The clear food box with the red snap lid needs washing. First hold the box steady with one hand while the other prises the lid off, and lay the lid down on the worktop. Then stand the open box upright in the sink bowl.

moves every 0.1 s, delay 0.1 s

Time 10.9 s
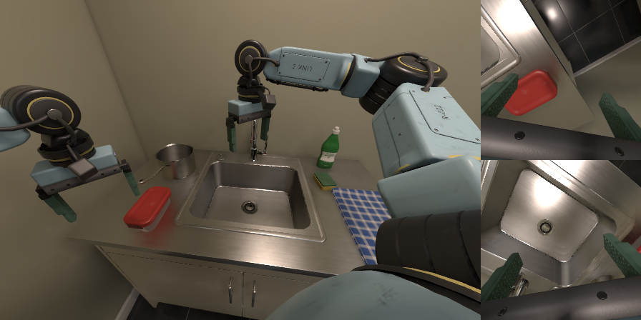C534 R505557358500600500421500438110e576513337 L422572313500600500421500438110e393523245

hold
L500502500500498500500
L499504500499494499500
L499508499499489498500
L498511499499484497500
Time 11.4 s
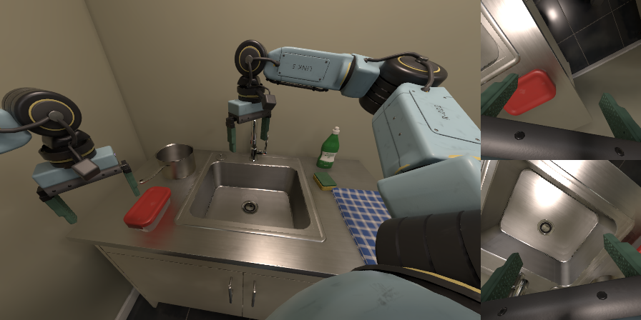C534 R505557358500600500421500438110e576513337 L421573313501600499425500433110e393524245

L497515499498478497500
L497519499498473496500
L498523499498468494500
L497525499498465491500
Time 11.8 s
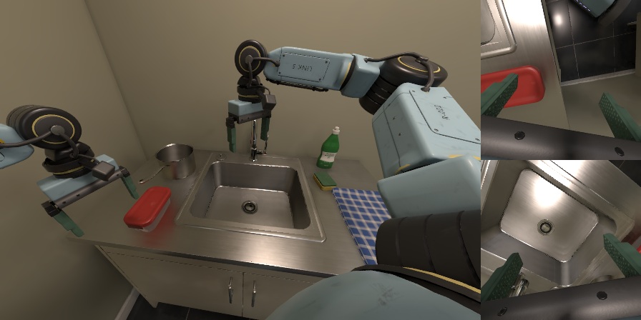C534 R505557358500600500421500438110e576513337 L420580313507600498453502412110e391527244

L496526500499463489500
L497526501500463487500
L498525502502463485500
L498523503504464483500
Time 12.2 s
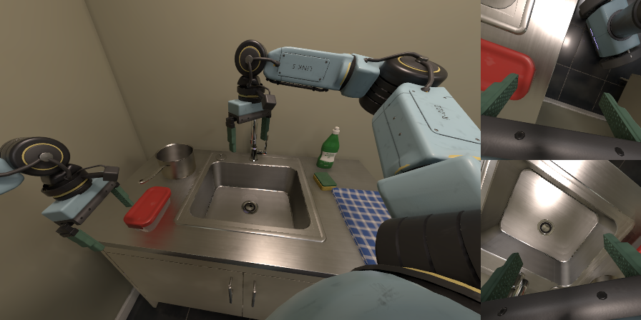C534 R505557358500600500421500438110e576513337 L419592313524597506507504400110e387536240

L498522503506466482500e483524468
L497522504509467481500e484523466
L496521505513467482500
L495520506516468483500
